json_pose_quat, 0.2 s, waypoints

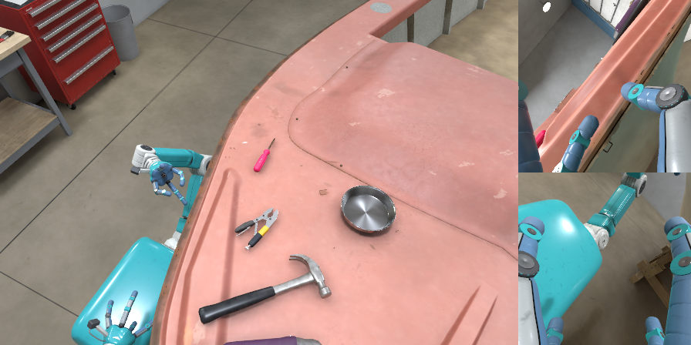R 171 -66 1100, -25 90 -35, 97 22 -13, 126, tips 0 -73 123, 72 0 123, 0 72 123, -72 0 123. L 135 271 1278, 91 -38 17, -36 -93 -11, 33, tips 0 29 123, 95 0 110, 0 -17 123, -93 0 112. Camera 641 -200 2170, -26 56 -79, 91 42 0
{"right": {"position": [0.171, -0.066, 1.100], "rotation": [0.476, -0.543, -0.618, -0.312], "gripper": 0.126, "thumb": [0.000, -0.073, 0.123], "index": [0.072, 0.000, 0.123], "middle": [0.000, 0.072, 0.123], "ring": [-0.072, 0.000, 0.123]}, "left": {"position": [0.135, 0.271, 1.278], "rotation": [0.106, 0.625, -0.161, 0.757], "gripper": 0.033, "thumb": [0.000, 0.029, 0.123], "index": [0.095, 0.000, 0.110], "middle": [0.000, -0.017, 0.123], "ring": [-0.093, 0.000, 0.112]}}

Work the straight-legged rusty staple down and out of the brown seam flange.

{"left": {"position": [0.133, 0.274, 1.271], "rotation": [0.089, 0.624, -0.133, 0.765], "gripper": 0.016, "thumb": [0.000, 0.017, 0.123], "index": [0.097, 0.000, 0.109], "middle": [0.000, -0.011, 0.123], "ring": [-0.096, 0.000, 0.108]}}
